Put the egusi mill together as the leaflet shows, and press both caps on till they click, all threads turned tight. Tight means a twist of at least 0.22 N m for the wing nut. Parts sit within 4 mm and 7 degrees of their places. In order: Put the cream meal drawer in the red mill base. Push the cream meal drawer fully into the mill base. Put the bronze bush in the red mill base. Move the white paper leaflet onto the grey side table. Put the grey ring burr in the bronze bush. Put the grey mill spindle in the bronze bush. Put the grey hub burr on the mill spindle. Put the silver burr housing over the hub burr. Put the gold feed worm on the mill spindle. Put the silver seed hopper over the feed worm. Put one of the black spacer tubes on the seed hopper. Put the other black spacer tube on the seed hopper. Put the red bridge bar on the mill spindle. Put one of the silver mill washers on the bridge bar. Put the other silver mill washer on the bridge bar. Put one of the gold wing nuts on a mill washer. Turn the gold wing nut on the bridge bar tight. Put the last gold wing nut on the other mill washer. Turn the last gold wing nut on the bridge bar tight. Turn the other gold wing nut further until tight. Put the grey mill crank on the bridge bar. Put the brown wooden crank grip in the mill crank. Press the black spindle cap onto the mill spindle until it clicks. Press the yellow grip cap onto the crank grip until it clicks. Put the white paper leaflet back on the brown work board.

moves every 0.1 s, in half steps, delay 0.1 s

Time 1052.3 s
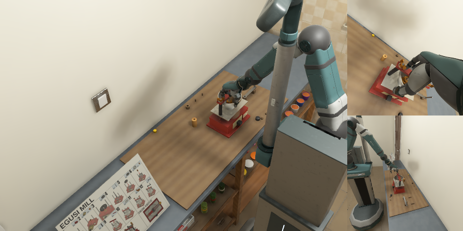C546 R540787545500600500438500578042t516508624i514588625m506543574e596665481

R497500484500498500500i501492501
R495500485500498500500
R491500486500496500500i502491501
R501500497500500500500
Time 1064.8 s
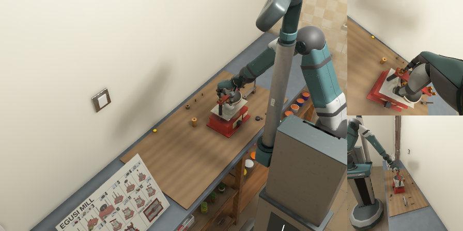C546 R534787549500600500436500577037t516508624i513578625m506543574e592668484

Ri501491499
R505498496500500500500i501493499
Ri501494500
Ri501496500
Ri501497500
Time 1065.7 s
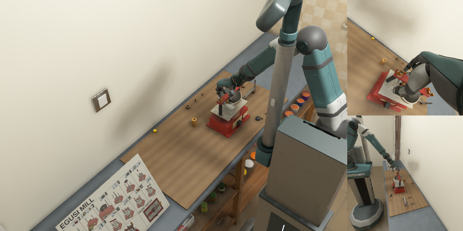C546 R534781549500600500436500577037t516508624i515577625m506543574e596665480

R551426533500514500500i500507500
R575448551500520500500i500506500
R592480563500524500500i500504500
R597508565500526500500
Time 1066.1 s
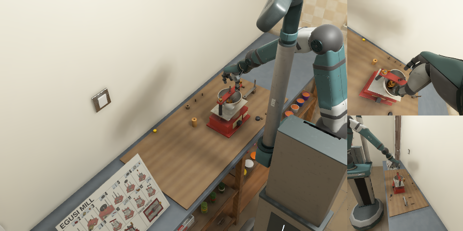C546 R546767557500600500446500584040t516508624i515584626m506543574e604662476

R580538553500520500500
R556562535502512499500
R531566519502506499500
R513552509
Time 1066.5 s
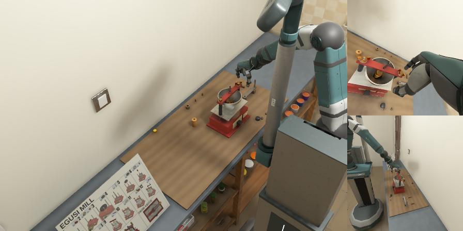C546 R560776566500600500457500590041t516508624i515585626m506543574e604664484

R506528504
R504510500500500500500
hold
hold
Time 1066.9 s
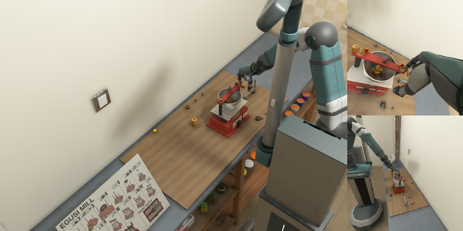C546 R561781567500600501457500590041t516508624i515585626m506543574e603666486

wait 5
R497500499
hold
hold
hold
R499510498
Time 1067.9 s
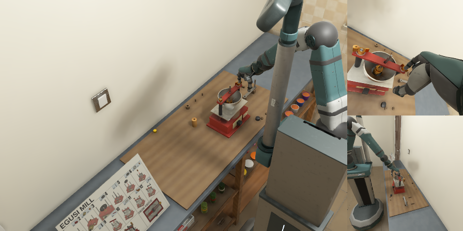C546 R561781567500600500457500590041t516508624i515585626m506543574e603666486

R497520499497500499500
R497524499
R500522500
R502514499
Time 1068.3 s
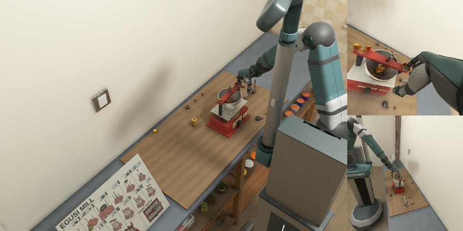C546 R560786566500600499457501590041t516508624i515585626m506543574e601667489

hold
R500500500
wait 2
R496500502503500501500
R493502503
